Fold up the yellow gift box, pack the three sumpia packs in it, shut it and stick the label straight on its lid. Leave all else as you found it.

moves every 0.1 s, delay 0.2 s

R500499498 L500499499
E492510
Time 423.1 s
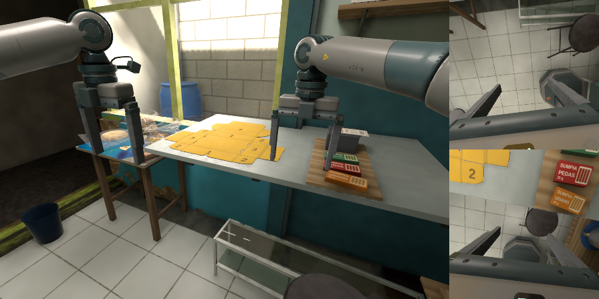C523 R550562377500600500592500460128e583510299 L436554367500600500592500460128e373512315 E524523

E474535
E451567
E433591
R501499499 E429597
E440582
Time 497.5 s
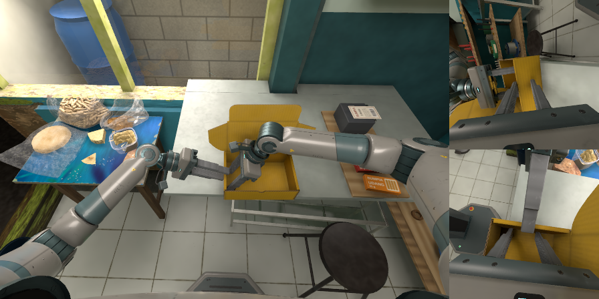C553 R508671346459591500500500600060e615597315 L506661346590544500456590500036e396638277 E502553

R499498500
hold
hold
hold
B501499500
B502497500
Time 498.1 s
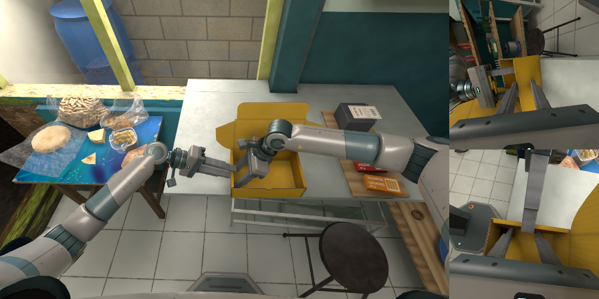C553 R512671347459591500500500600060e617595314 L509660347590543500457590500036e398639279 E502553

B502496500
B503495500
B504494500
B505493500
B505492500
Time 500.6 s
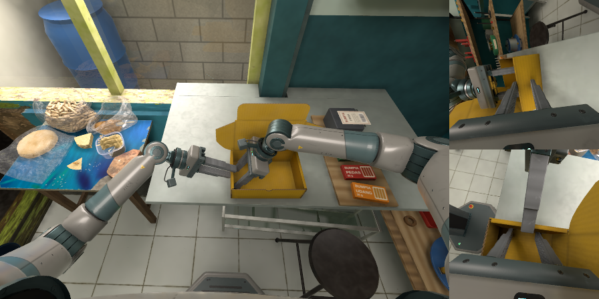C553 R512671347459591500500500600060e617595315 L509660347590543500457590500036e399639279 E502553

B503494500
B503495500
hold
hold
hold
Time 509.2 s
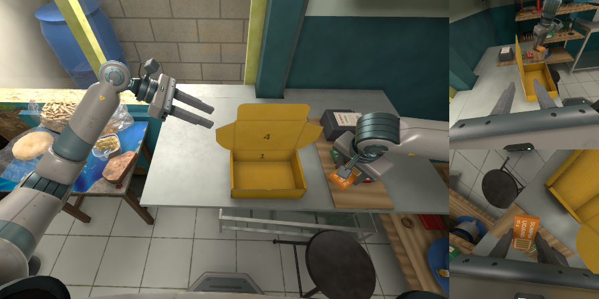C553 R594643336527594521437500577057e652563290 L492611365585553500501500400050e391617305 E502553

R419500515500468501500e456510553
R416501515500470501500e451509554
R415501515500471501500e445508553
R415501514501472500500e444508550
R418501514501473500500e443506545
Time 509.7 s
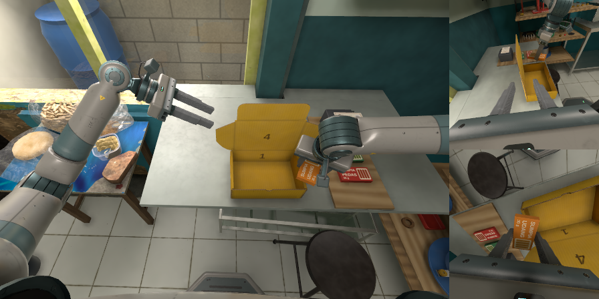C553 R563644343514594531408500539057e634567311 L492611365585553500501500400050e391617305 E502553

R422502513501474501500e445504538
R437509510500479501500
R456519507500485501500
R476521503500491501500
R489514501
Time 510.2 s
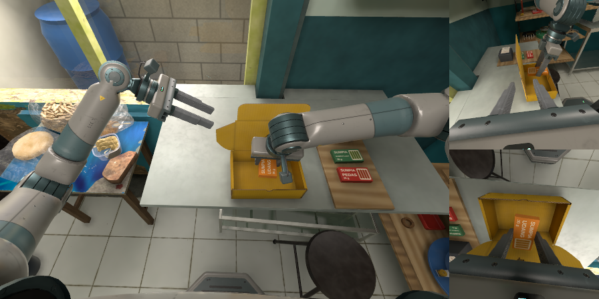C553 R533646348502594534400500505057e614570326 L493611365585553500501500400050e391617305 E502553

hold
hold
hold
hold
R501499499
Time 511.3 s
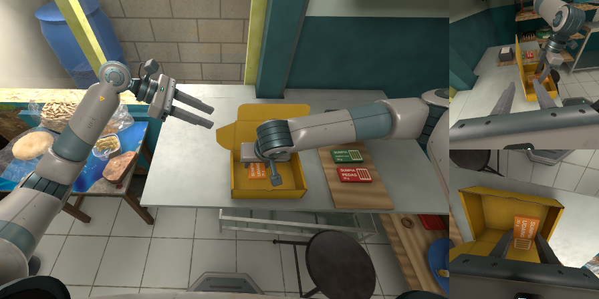C553 R528651349499594534400500499057e612573326 L492611365585553500501500400050e391617305 E502553

R500517499
R500535499e497521496
R500547498e494527495
R500546499
R500538499
R501529499501500500511
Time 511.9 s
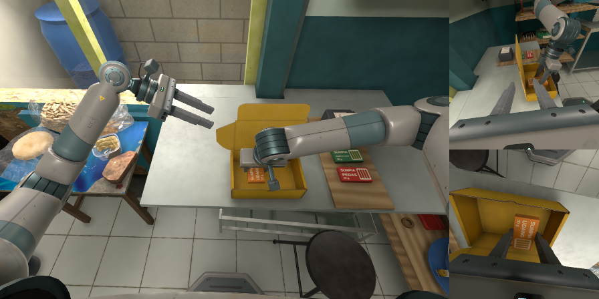C553 R528662349499594534400500499057e611580325 L493611365585553500501500400050e391617305 E502553

R501517499
R501508499500500500500
hold
R500496499
R500472499e503483505
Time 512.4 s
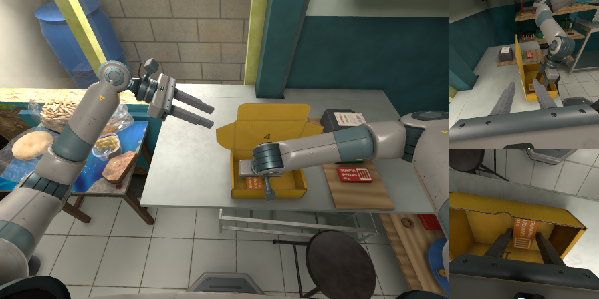C553 R528671349499594534400500499068e610585323 L493611365585553500501500400050e391617305 E502553

R503447499500501500500e506467508
R517435496500505500500e518460503
R535439492500510500500e530462493
R557457487500517500500e544472479
R573473485500521500511e553479467
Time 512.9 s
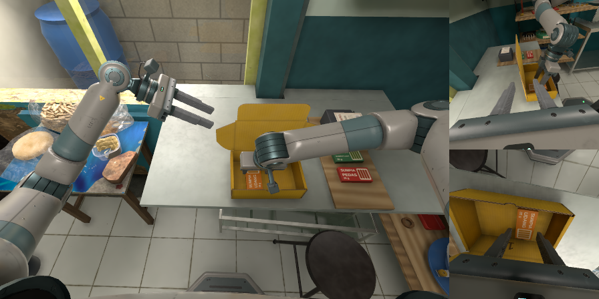C553 R531656349500594534400500502068e616574324 L493611365585553500500500400050e391617305 E502553

R582484483500524500500
R585488483500525499500
R586490482500526499500e558488445
R585491483500526499500e553485443
R583491491500529499500e545484447
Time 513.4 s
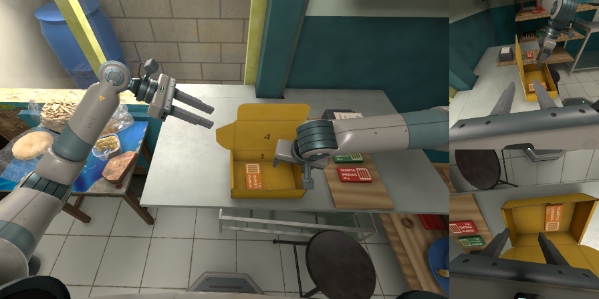C553 R561646343510594533405499532079e639567306 L492611365585553500500500400050e391617305 E502553

R580492503499532500500e533484456
R571494521499536500500
R562496536500538500500
R555497545500539499500
R552498548500540499500
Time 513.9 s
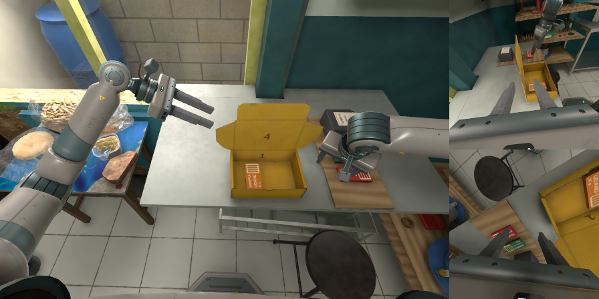C553 R594643344523594524429499570079e652561290 L492611365585553500501500400050e391617306 E502553

R550501548500539499500
R548505546501538499500
R542511540501533499500e482506524
R534515533501527499500
R521512521501517499500
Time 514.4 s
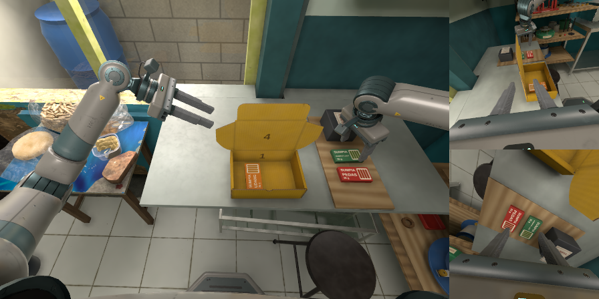C553 R616644363533594507477500597079e648562296 L492611365585553500501500400050e391617305 E502553

R509507511501509499500
R502502503
L499499498
hold
hold
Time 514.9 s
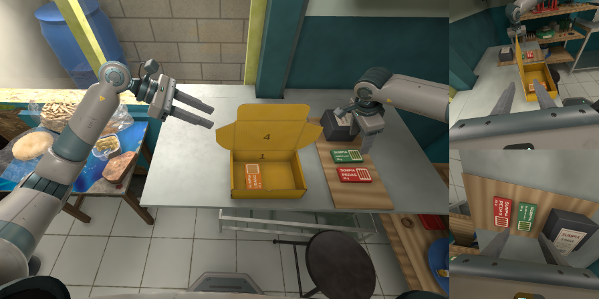C553 R623648371534594501497500600079e645564300 L492611365585553500501500400050e391617305 E502553

hold
hold
R498499500
hold
R498499499
hold
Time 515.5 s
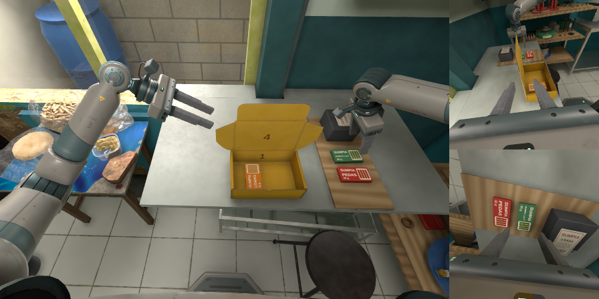C553 R623648371534594501497500600079e645564300 L492611365585553500501500400050e391617305 E502553

hold
R499516499
R499533499
R499544499
R499544499
R499539499
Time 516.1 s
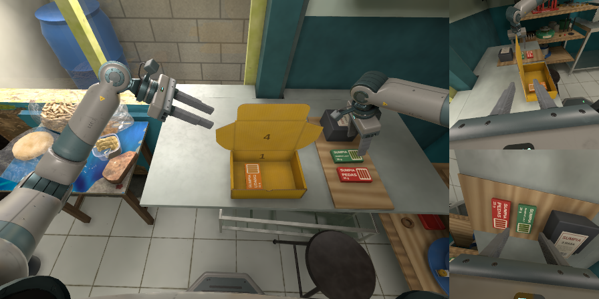C553 R622655371534594501497500600079e643568301 L492611365585553500501500400050e391617305 E502553

R499533499500500500497
R500521499
hold
R499503499500499500497
hold
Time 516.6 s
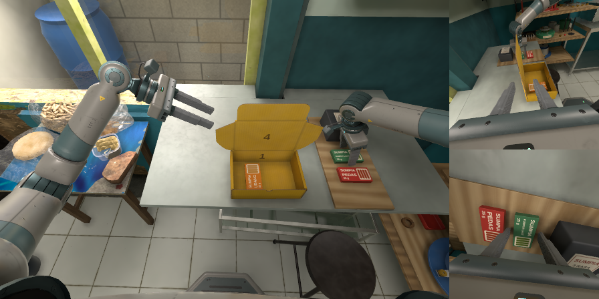C553 R622669371534594501497500600076e640575302 L492611365585553500501500400050e391617305 E502553

R499499499500500500497
hold
R499498499501500500497
hold
R500498499500500500497
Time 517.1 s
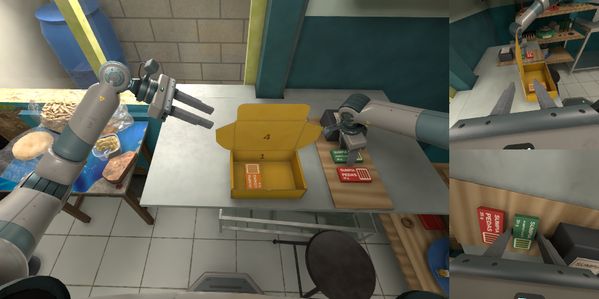C553 R622670371534594501497500600067e640575302 L492611365585553500501500400050e391617305 E502553

R500499499
R500499499500500500497
R499499499
R499499499500500500497
hold
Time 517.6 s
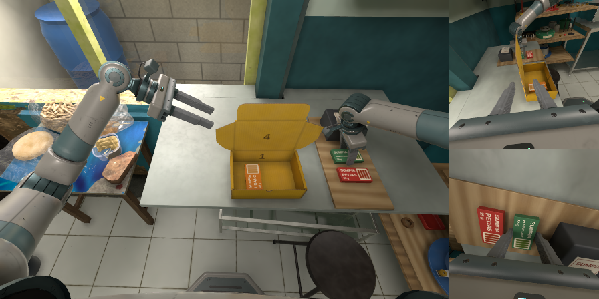C553 R622670371534594501497500600061e641575302 L492611365585553500501500400050e391617305 E502553

R499499499500500500497
hold
R499498499500500500497
R500498499500500500497
R500498499500500500497
R500498499500500500497
hold
R499494499501500500497e499496503
R498472498501499500500e505485500
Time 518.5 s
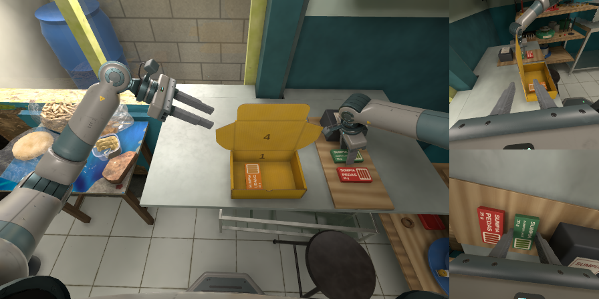C553 R622670371534594501496500600057e640575302 L492611365585553500501500400050e391617305 E502553

R496446495500497500500e511473496
R487430487500490500500
R477431476500482500500
R465449464500473500500
R457469456500467500500
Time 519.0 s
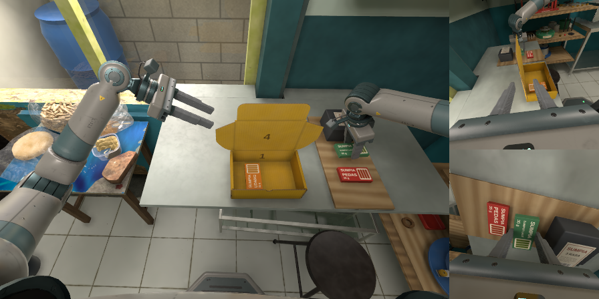C553 R620653369534594504490500599057e646565298 L492611365585553500500500400050e391617305 E502553

R451486450499462500500
R448495448499461499500e509498487
R447499448499460500500e506500490
R444500451499460500500e501503497
R438501465499460500500e493506510
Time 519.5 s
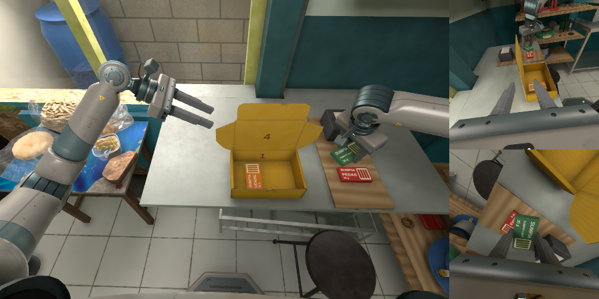C553 R602643351529594520444500583057e652562291 L492611365585553500500500400050e391617305 E502553

R430502482499460500500e481508527
R422502501499460501500e469507541
R417503513499461501500e461506549
R418502520500463501500e456506549
R424504520500467500500e456505546
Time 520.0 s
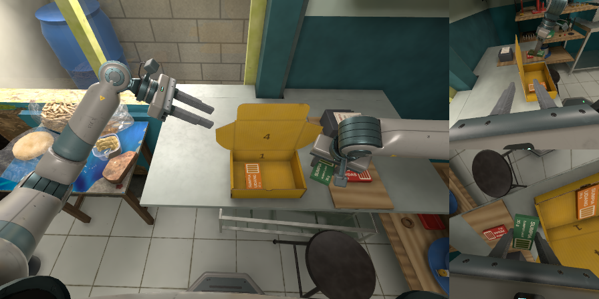C553 R575644342514594531408500540057e644564302 L492611365585553500501500400050e391617306 E502553

R441513515500474500500e464508534
R459522509500482501500
R478520504
hold
hold
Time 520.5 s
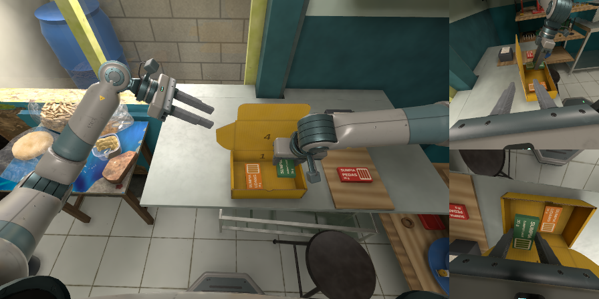C553 R549649349501594534400501501057e631568315 L493611365585553500501500400050e391617305 E502553

hold
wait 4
R501499498
hold
hold
R501499499
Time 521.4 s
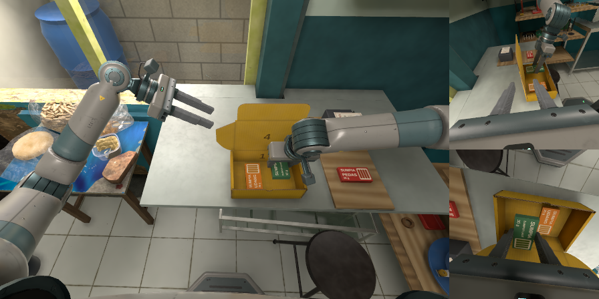C553 R548651349499594534400500499057e630569315 L492611365585553500501500400050e391617305 E502553

hold
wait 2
R500518499
R500536499
R500547498e492527498
R500546499
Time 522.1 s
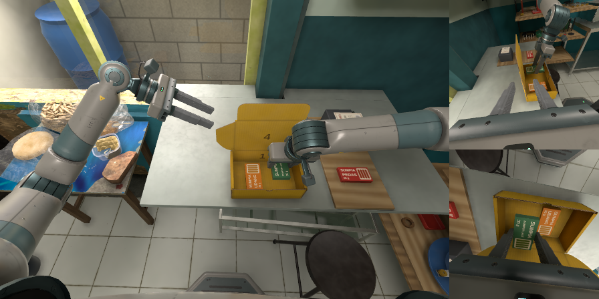C553 R548656349500594534400500499057e630572314 L492611365585553500501500400050e391617305 E502553

R500538499
R500529498501500500511
R500517498
hold
hold
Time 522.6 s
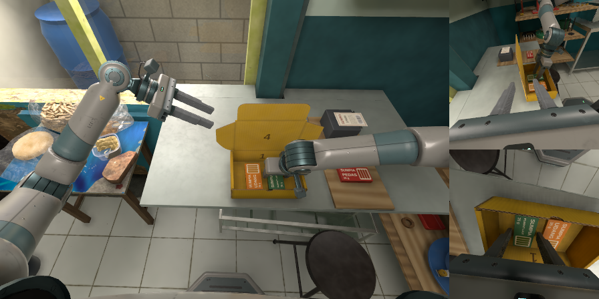C553 R548671349500594534400500499068e628581313 L492611365585553500501500400050e391617305 E502553

R500496499
R500473499
R502448499e507469505
R513435495500506500500e515461500
R529437490500513500500e524462490
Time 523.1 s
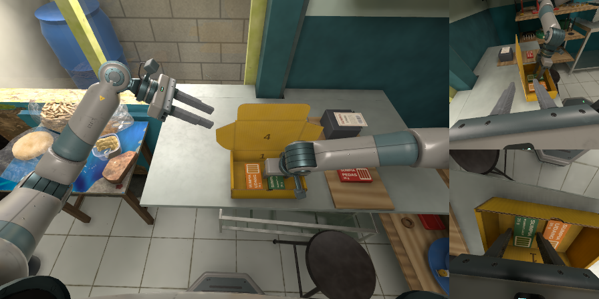C553 R548665349500594535400500499068e629578313 L492611365585553500501500400050e391617305 E502553

R551453484499523500500e532472476
R567469480500530500511e539480464
R577481476500535499500e542487456
R579485476500537499500e540488453
R575488482500538499500e534489457
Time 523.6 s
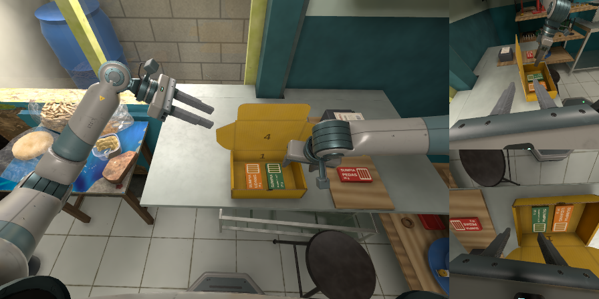C553 R569646343510594533405499531079e643566302 L492611365585553500500500400050e391617305 E502553

R568491491500538500500e524491465
R560494501500538500500e515494476
R554496509499539499500e510496486
R550498514499539499500e505496494
R548498515500539499500e502496498
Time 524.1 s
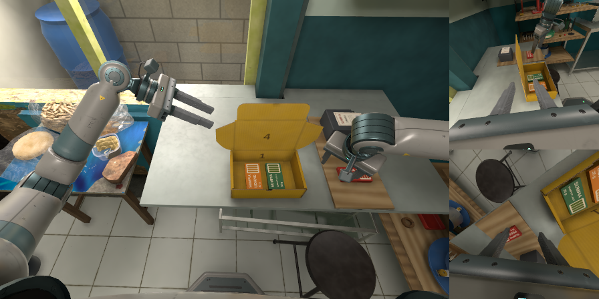C553 R596643341525594523435499576079e653562288 L492611365585553500501500400050e391617305 E502553

R547500516500538499500
R546503515501538499500
R542510514500535500500
R536516512501531500500
R524514508500521500500
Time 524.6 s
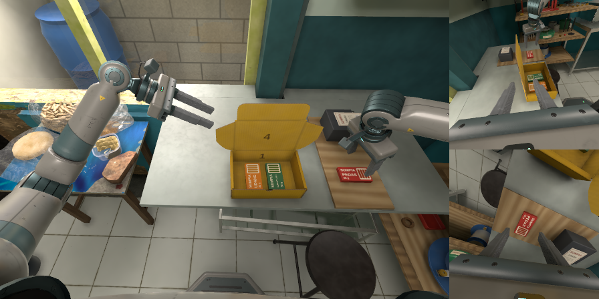C553 R616644347534594505484500599079e654562287 L492611365585553500501500400050e391617305 E502553

hold
R504502501
hold
R500499499501500499500
hold
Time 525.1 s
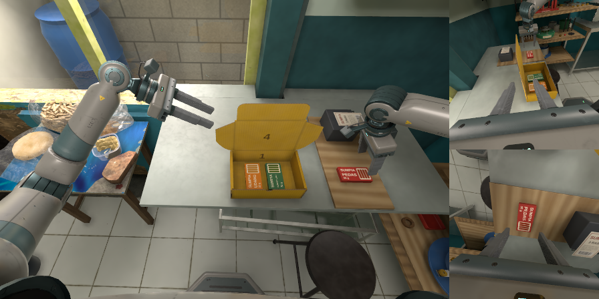C553 R622648350534594499502500600079e653564288 L492611365585553500501500400050e391617305 E502553

R499499499
hold
R499508499
R500524500
R500538500
R500544500e492519507
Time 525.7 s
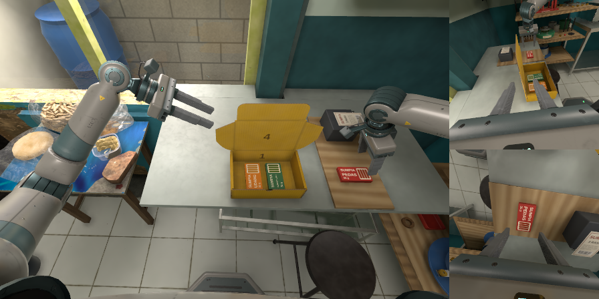C553 R622650350534594499502500600079e653565288 L492611365585553500501500400050e391617305 E502553

R499542499e492517507
R500536499e492515507
R499527499500500500497
hold
R499506499500500500497
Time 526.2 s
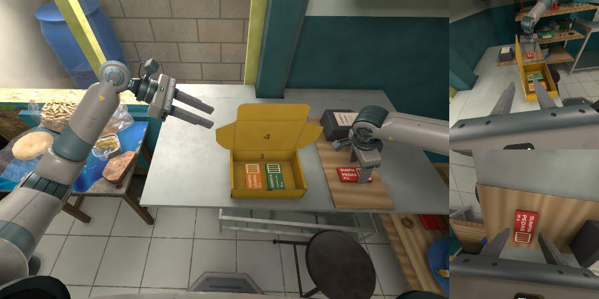C553 R622667350535594499502500600079e650572290 L492611365585553500501500400050e391617305 E502553

hold
R500499499501500500497
hold
R500499499500500500497
R499499499
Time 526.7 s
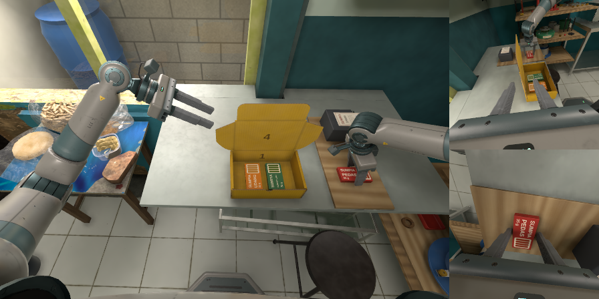C553 R622670350534594499502500600070e650573290 L492611365585553500501500400050e391617305 E502553

R499499499500500500497
hold
R499499499500500500497
hold
R499499499500500500497
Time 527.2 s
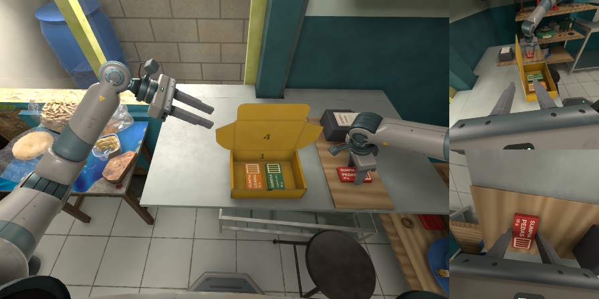C553 R622670350534594499502500600061e650573290 L492611365585553500501500400050e391617305 E502553

hold
R500498499500500500497
hold
R500498499500500500497
R499499499501500500497
R499499499501500500497
R499499499500500500497
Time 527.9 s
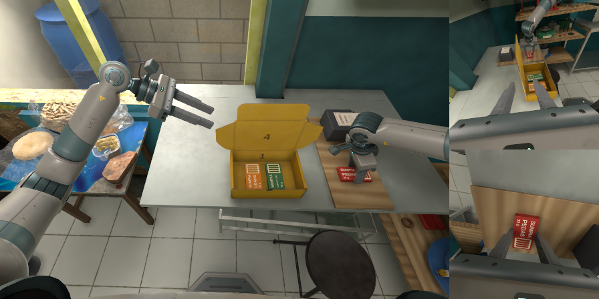C553 R623670350534594499502500600057e650573290 L492611365585553500501500400050e391617305 E502553

hold
R499499499500500500497
R499484499500499500500
R498459498
R492437496500494500500
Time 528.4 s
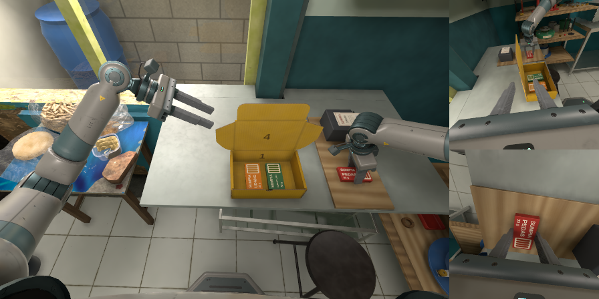C553 R622670350534594499502500600057e650572290 L492611365585553500501500400050e391617305 E502553

R482429493500486500500e510469494
R471439488500477500500
R462458485500469499500
R456478483500464499500
R454490482500462499500
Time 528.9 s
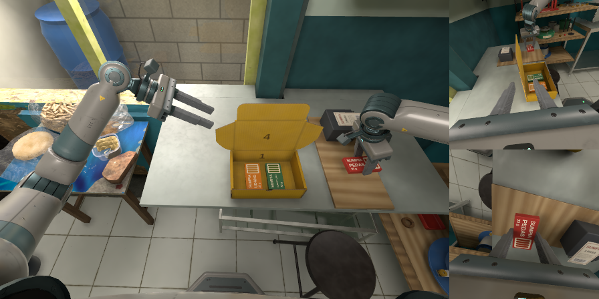C553 R616646348533594506485499599057e654562287 L492611365585553500500500400050e391617305 E502553

R452497481499462500500
R450499481499462500500
R446500484499462500500e491502515
R439500490500462500500e485503524
R430500499500463501500e475505536
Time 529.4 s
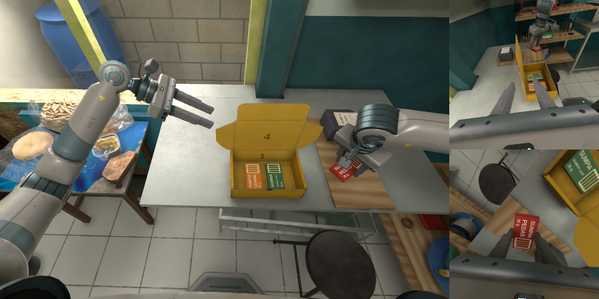C553 R597643341527594522436500577057e653563289 L492611365585553500500500400050e391617305 E502553

R423501508500465501500e465508546
R419501514499468501500e457509552
R417501517500469500500e450509554
R418501517500470500500e448506551
R422502516500471500500e449506545
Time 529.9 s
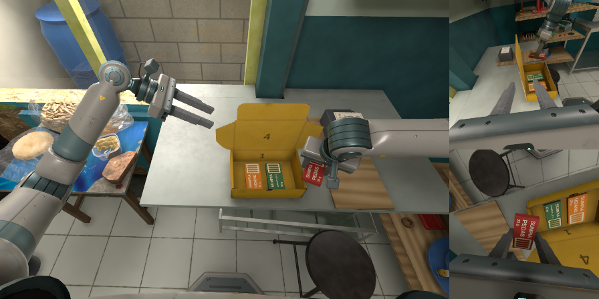C553 R567644343512594532407500536057e639566307 L492611365585553500501500400050e391617305 E502553

R434508513500476501500e456506535
R453518509500483501500
R472521505501490501500
R487515502
R495507500
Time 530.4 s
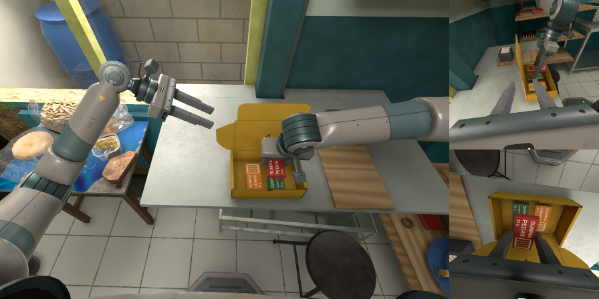C553 R541648349501594534400501502057e622569321 L493611365585553500501500400050e391617305 E502553

hold
hold
hold
R500515499
R501530498
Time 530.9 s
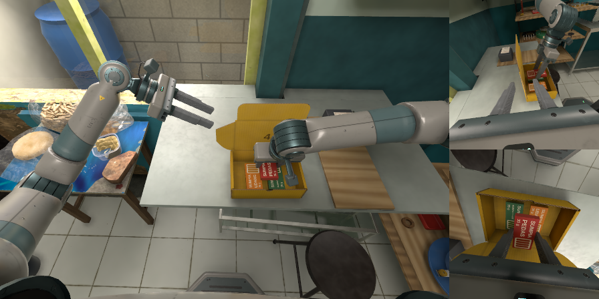C553 R538651349500594535400500499057e621571321 L492611365585553500501500400050e391617305 E502553

R501538498
R501537498e496521496
R500529498
R500522499500500500511
R500514498
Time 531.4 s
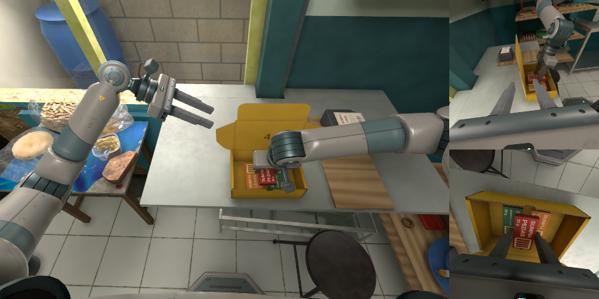C553 R538663349500594534400500499057e620579319 L492611365585553500501500400050e391617305 E502553

hold
hold
R500495499
R501472499
R504447498498502502500e512468502
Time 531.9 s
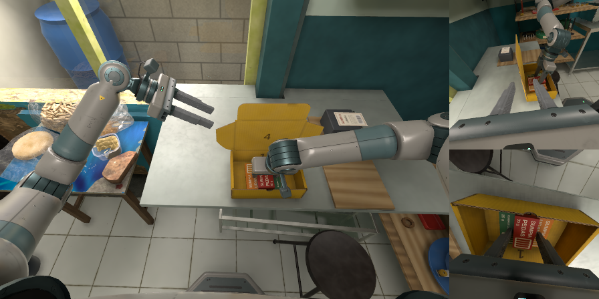C553 R538668349500594534400500499068e620581319 L492611365585553500501500400050e391617305 E502553

R520441495493508507500e531459489
R536450489486515513500
R550466485482521518500
R556477484479525521497
R558483484478526522500
